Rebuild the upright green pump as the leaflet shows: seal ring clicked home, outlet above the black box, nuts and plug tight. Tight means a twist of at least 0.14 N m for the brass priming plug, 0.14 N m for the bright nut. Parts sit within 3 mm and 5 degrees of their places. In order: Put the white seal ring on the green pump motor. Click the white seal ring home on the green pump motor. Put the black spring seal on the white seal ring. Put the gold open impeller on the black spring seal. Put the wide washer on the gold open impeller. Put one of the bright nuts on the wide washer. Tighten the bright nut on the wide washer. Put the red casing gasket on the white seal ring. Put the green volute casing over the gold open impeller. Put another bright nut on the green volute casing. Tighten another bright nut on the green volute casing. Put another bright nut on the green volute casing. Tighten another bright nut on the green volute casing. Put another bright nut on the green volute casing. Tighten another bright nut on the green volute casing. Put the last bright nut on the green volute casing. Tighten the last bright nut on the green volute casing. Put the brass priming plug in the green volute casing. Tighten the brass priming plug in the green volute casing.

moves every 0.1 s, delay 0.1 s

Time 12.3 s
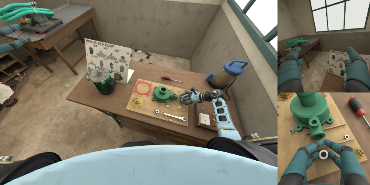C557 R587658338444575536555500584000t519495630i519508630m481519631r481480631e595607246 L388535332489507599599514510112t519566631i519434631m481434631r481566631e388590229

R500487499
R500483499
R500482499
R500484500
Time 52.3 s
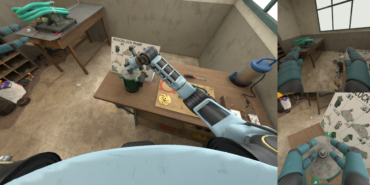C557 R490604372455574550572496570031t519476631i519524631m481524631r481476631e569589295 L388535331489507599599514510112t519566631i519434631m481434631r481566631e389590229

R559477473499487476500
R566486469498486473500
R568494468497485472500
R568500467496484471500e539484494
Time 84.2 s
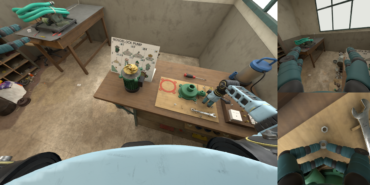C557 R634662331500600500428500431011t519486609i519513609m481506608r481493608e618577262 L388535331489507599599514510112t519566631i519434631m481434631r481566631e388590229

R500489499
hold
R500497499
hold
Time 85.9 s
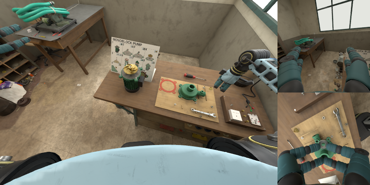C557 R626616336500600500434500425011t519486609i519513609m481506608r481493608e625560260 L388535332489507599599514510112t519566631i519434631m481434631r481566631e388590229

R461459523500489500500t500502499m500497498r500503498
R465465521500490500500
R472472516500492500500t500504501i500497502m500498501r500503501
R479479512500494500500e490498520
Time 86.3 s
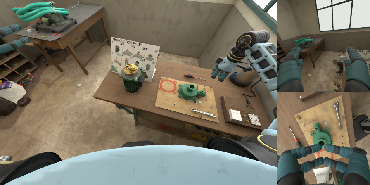C557 R614603344500600500443500418003t519489608i519509607m481506608r481493608e620564269 L388535331489507599599514510112t519566631i519434631m481434631r481566631e388590229

R487487506500496500500t500504501i500497502e495495512
R494493503t500504501i500497501
Rt500501499i500498499m500496497r500504497
Rt500501499i500497498m500495497r500505497
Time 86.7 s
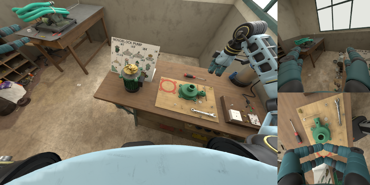C557 R609597347501600500448500415000t519493610i519506610m481506610r481494610e618563274 L388535331489507599599514510112t519566631i519434631m481434631r481566631e388590229

Rt500501498
Rt500502499
Rm500496497r500504497 B503502496
Rr500503497 B512509483
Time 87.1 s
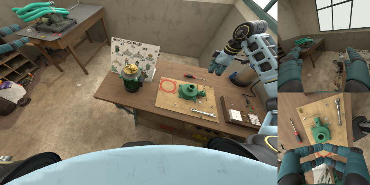C557 R609597347500600500448500414000t519493609i519506609m481506610r481494610e618563274 L388535331489507599599514510112t519566631i519434631m481434631r481566631e388590229

Rm500497497 B524519466
B535527452
B542531443
Rt500501499r500503498 B545532439
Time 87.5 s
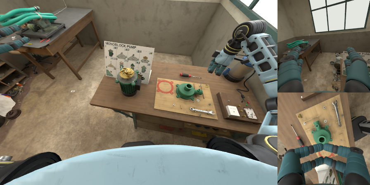C557 R608597348501600500448500414000t519493609i519506609m481506610r481494610e618563275 L387535332489507599599514510112t519566631i519434631m481434631r481566631e388590230

Rm500498498r500502498 B543531441
B536527449
B526520463
B514511480
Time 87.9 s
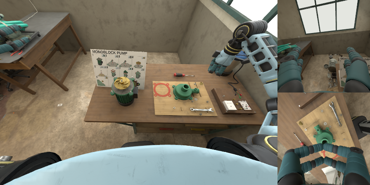C557 R609597347501600500448500414000t519493609i519506609m481506609r481494609e620563273 L388536331489508599599514510112t519566631i519434631m481434631r481566631e390590224

Ri500498498m500498498
Rt500501499r500502498
hold
hold
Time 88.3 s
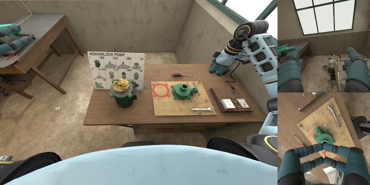C557 R609597347500600500448500414000t519493609i519506609m481506609r481494609e618563274 L388535331489507599598514510112t519566631i519434631m481434631r481566631e388591229

Ri500499499
hold
hold
Rr500501498
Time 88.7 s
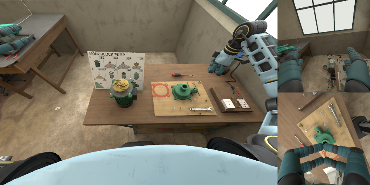C557 R609597347501600500448500414000t519493609i519506609m481506609r481494609e618563274 L388535331489507599599514510112t519566631i519434631m481434631r481566631e388590228

Rm500499498
hold
hold
R505506506500491500500t500500499m500499499r500501499
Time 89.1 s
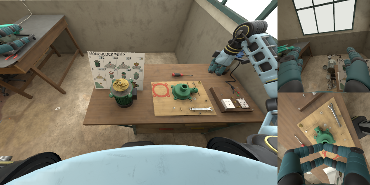C557 R609597347500600500448500414000t519493609i519506609m481507608r481493608e618563274 L388535331489507599599514510112t519566631i519434631m481434631r481566631e388590229

R511514512500482500500t500496500i500504500m500504501r500496501
R518522520500471500500t500489500i500511500m500513501r500487501
R522528525500464500500t500486501i500515501m500517501r500483501
R525531528500459500500i500513500
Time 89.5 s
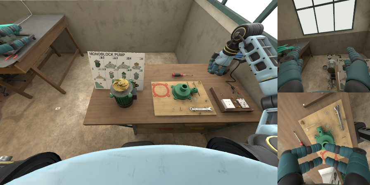C557 R613603352500600499471499404015t519483609i519514609m481516609r481484609e615564278 L388535331489507599599514510112t519566631i519434631m481434631r481566631e388590229

R526533529501456499500m500507500r500493500
R526533527501455499500i500503500
R524533524502455499500
R520532518502455499500m500499500r500501500
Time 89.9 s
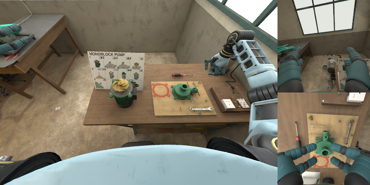C557 R621614361499600499519499402027t519478609i519522609m481523609r481477609e608564286 L388535331489507599599514510112t519566631i519434631m481434631r481566631e388590229

R517532511502455499500
R513531504501455499500
R510530497501455499500
R506529489501455499500t500501500m500499500r500501500
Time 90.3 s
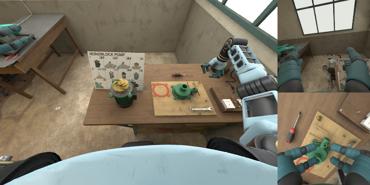C557 R626624364499600499563500422027t519478609i519522609m481522609r481478609e604565291 L388535331489507599599514510112t519566631i519434631m481434631r481566631e388590228

R502529482501455499500
R497528474501455499500
R493527467501456500500
R490527461500456501500
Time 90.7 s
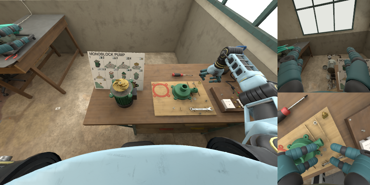C557 R626632359501600500590499455027t519479609i519522609m481522609r481478609e608568286 L388535331489507599599514510112t519566631i519434631m481434631r481566631e388590228

R488527457500456501500
R487528457499456501500
R487529459499456501500
R488531463499456501500
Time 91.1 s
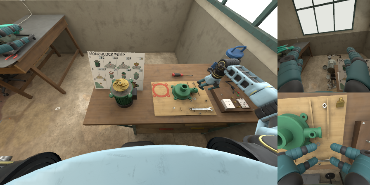C557 R622642345501600500600499508026t519479609i519522609m481522609r481478609e618569270 L388535331489507599599514510112t519566631i519434631m481434631r481566631e388590229

R490532468499458501500
R493532477500462501500
R495531484500467501500
R497527491500473501500
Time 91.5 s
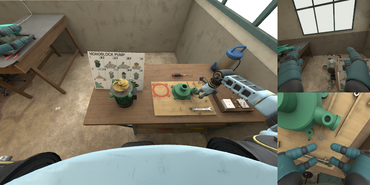C557 R619652337501600500587499549026t519479609i519522609m481522609r481478609e620570265 L388535331489507599599514510112t519566631i519434631m481434631r481566631e388590229

R499522496500480500500
R500515498500487500500
hold
hold
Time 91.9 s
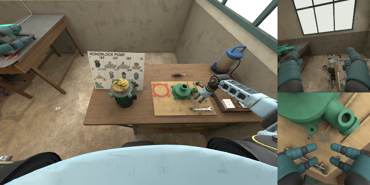C557 R619658336500600500577500564026t519479609i519522609m481522609r481478609e619572266 L388535331489507599599514510112t519566631i519434631m481434631r481566631e388590229

hold
hold
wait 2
R500508499
R500516499
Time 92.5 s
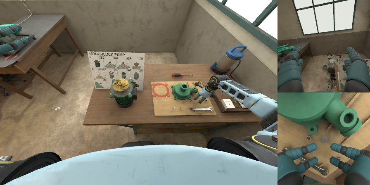C557 R619658336500600500576500565026t519479609i519522609m481522609r481478609e619572266 L388535331489507599599514510112t519566631i519434631m481434631r481566631e388590229

R499520499
R499519499
R499515499
R500511499
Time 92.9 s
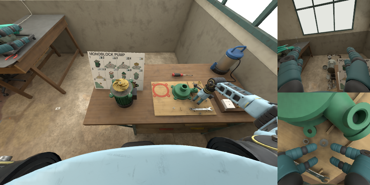C557 R619665336500600500576500565026t519479609i519522609m481522609r481478609e617576267 L388535331489507599599514510112t519566631i519434631m481434631r481566631e388590229

R500507499
hold
hold
Rt500505500i500495500m500495500r500505500
hold
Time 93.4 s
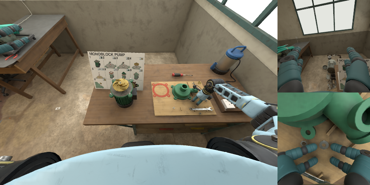C557 R619667336500600500576500565026t519479609i519522609m481521609r481479609e616577268 L388535331489507599599514510112t519566631i519434631m481434631r481566631e388590229

Rt500505500i500495500m500495500r500505500
Rt500505500i500495500m500495500r500505500
Rt500505500i500495500m500495500r500505500
Rt500505500i500495500m500495500r500505500
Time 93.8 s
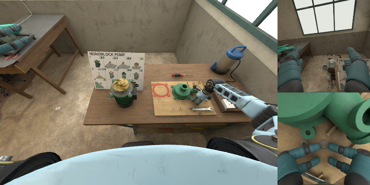C557 R619667336500600500576500565015t519485609i519516609m481516609r481484609e616577268 L388535331489507599599514510112t519566631i519434631m481434631r481566631e388590229

Rt500505500i500495500m500495500r500505500
Rt500500499i500500499m500495500r500505500
Rt500499499i500500499m500495500r500505500
Rm500495500r500505500
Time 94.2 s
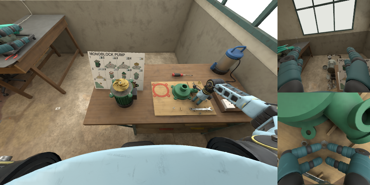C557 R619666336500600500576500565010t519488610i519515610m481510609r481490609e616576268 L388535332489507599599514510112t519566631i519434631m481434631r481566631e388590229

Rm500495500r500505500
Rt500502499i500498499m500499499r500501499
Rt500504498i500495497m500498497r500502497
Ri500495498
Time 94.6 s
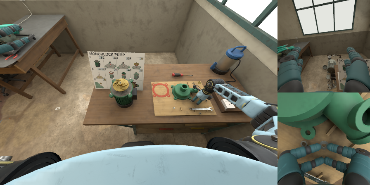C557 R619667336500600500576500565011t519487609i519514609m481506609r481494609e616577268 L388535331489507599599514510112t519566631i519434631m481434631r481566631e388590229

R500499499
Rt500503499
Rr500502499
R500499499
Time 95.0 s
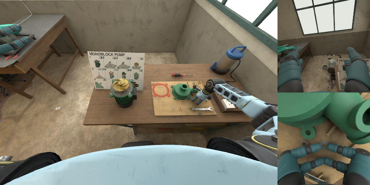C557 R619667336500600500576500565010t519487609i519514609m481506608r481494608e616576268 L388535331489507599599514510112t519566631i519434631m481434631r481566631e388590229

hold
R500498499
hold
R500494499
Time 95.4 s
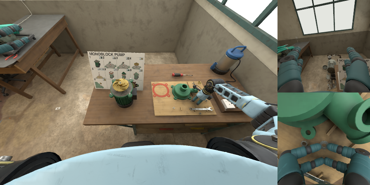C557 R619666336500600500576500565010t519487609i519514609m481506608r481494608e616576268 L388535331489507599599514510112t519566631i519434631m481434631r481566631e388590229

R500491499
R500487499
R500485499
R500484499
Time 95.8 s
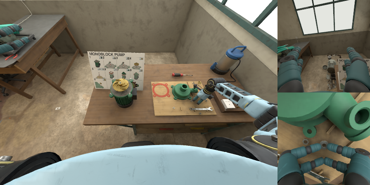C557 R619664336500600500576500565010t519487609i519514609m481506608r481494608e617575267 L388535331489507599599514510112t519566631i519434631m481434631r481566631e388590229

R500485500
R500489500
hold
hold
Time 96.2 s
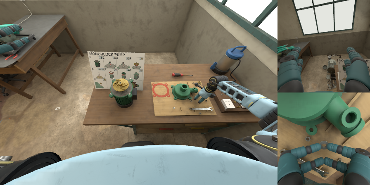C557 R619660336500600500576500565010t519487609i519514609m481506608r481494608e619573266 L388535331489507599599514510112t519566631i519434631m481434631r481566631e388590229

hold
hold
R498481500500496500500
R494462503500492500500
R483448510500488500500
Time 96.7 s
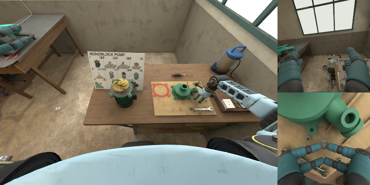C557 R619658336500600500576500565010t519487609i519514609m481506608r481494608e619572266 L388535331489507599599514510112t519566631i519434631m481434631r481566631e388590229

R471445517500485500500
R459449526500484500500t500502499i500498499m500497499r500503499
R452454532500484500500t500504501i500497502m500498501r500502501
R447459535500484500500
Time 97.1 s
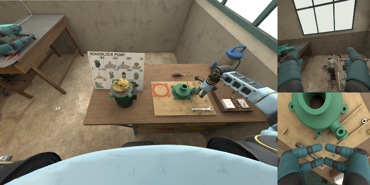C557 R612642341500600501566499576003t519490608i519510607m481506608r481494608e620568267 L388535331489507599599514510112t519566631i519434631m481434631r481566631e388590229

R444462536500485500500t500504502i500497502m500498501
R443464537500485499500t500501501m500499500r500501500
R449468533500487499500t500501499i500498499m500496498r500504498
R465478521500491500500t500502498i500497498
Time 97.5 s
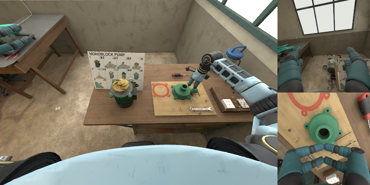C557 R593629354500600500550499587000t519494610i519507610m481507610r481493610e611571281 L388535331489507599599514510112t519566631i519434631m481434631r481566631e388590229

R482488510500495500500
hold
R499499500
hold
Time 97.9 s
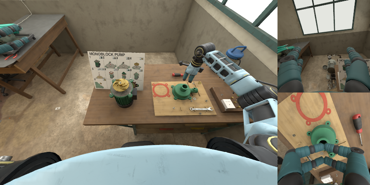C557 R586625358501600500545500589000t519494609i519507609m481506610r481494610e608570284 L388535331489507599599514510112t519566631i519434631m481434631r481566631e388590228

hold
R513507490500504500500t500501499i500498498m500497497r500503497
R527515480500508500500t500496500i500503500m500503499r500497499
R541526472500512500500t500489500i500510500m500511499r500489499
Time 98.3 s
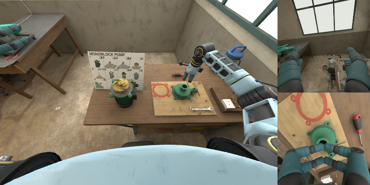C557 R588626357501600500546499589000t519494609i519507609m481506610r481494610e610570282 L388535331489507599599514510112t519566631i519434631m481434631r481566631e388590228

R547534468500514500500t500485500i500514500m500516500r500484500
R548541467500516501500
R546545468500516501500m500508500
R542546471500516500500
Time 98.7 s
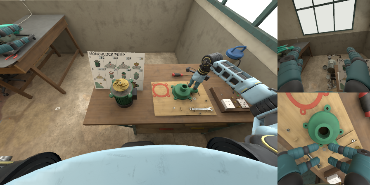C557 R600635349500600500558500582021t519481609i519518609m481519609r481481609e615570275 L388535331489507599599514510112t519566631i519434631m481434631r481566631e388590229

R538545474500515500500
R532541477500513500500m500499500r500501500
R526536481500511500500m500499500r500501500
R520528485500508500500
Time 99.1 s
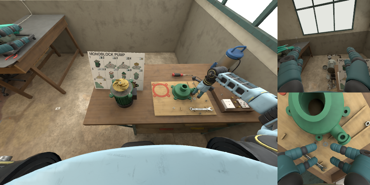C557 R613651340499600500571501570026t519478609i519521609m481522609r481478609e619571267 L388535331489507599599514510112t519566631i519434631m481434631r481566631e388590229

R515521489501506499500
R509513493
hold
R502502497500501500500
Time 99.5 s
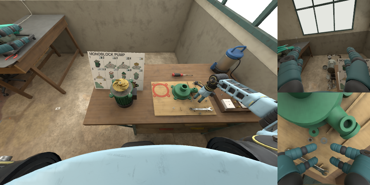C557 R618658337500600500576500565026t519478609i519521609m481521609r481479609e619572266 L388535331489507599599514510112t519566631i519434631m481434631r481566631e388590229

hold
hold
hold
hold
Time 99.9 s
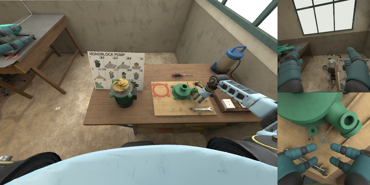C557 R618658337500600500576500565026t519478609i519521609m481521609r481479609e619572266 L388535331489507599599514510112t519566631i519434631m481434631r481566631e388590229

R500508499
R500516498
R500521498
R500520498
R500515499
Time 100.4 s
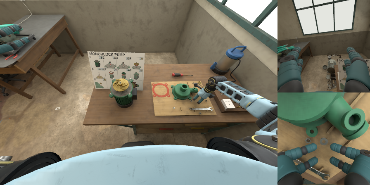C557 R618663336500600500576500565026t519478609i519521609m481521609r481479609e617575267 L388535331489507599599514510112t519566631i519434631m481434631r481566631e388590229

R500511499
R500507499
hold
hold
